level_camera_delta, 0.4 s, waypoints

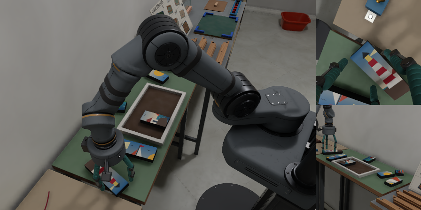R -146 720 382, 0 100 0, -65 0 -76, 93. Base. Camera 756, 0 71 70, 100 1 0

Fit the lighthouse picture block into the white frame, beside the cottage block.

R500509500500500501481 B500500500
